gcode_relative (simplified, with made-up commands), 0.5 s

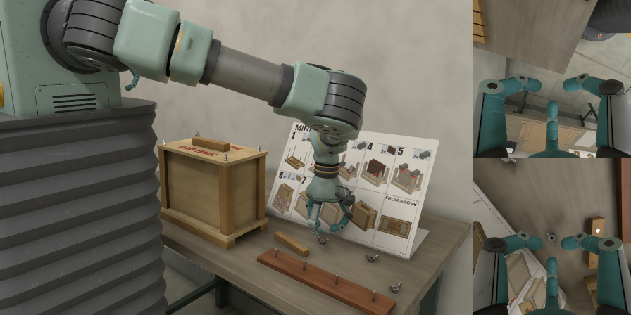R 535 -308 838, 0 0 -100, -60 80 0, 32, tips 0 -24 133, 21 12 133, -21 12 133. L 404 420 1159, 0 0 -100, -66 -75 0, 37, tips 0 27 133, 23 -13 132, -23 -13 132. Base. Camera -227 -738 1261, 70 67 -26, 69 -72 -1

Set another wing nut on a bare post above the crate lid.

T1 G91 G1 X-0.3 Y-0.3 Z-33.7 A0.0 B0.0 C0.0 S32.6
T2 G91 G1 X0.0 Y0.0 Z0.0 A0.0 B0.0 C0.0 S37.5
